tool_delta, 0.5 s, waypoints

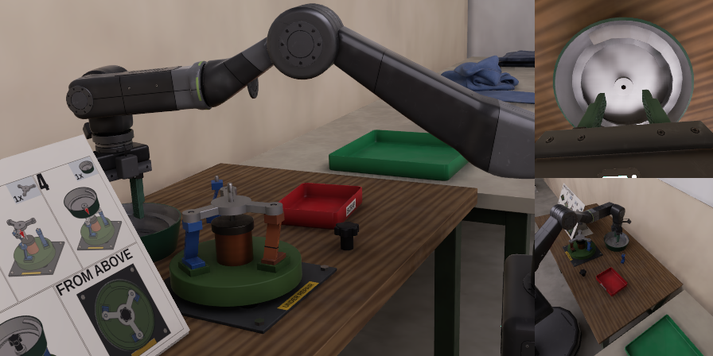R -276 401 1221, 0 100 0, 73 0 68, 54. Base. Camera 465, -2 27 96, 100 6 0

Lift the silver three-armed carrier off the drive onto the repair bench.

R435513421489519506486 B500500500
